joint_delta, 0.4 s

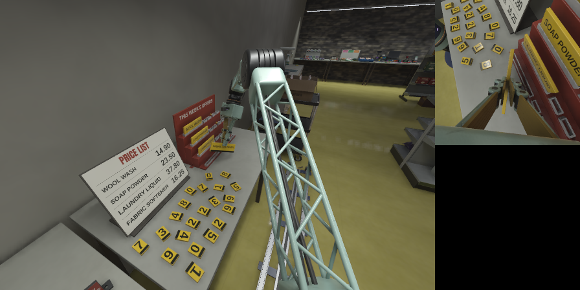R joints 20 55 61 14 84 -123, 894 -226 135, -23 33 -92, 97 20 -17, 8. Torso joints 38. Base. Head -23 32. Camera 62 175 689, 78 -33 -53, -39 -92 0

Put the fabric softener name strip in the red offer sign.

R422427649391267355498 B500500500
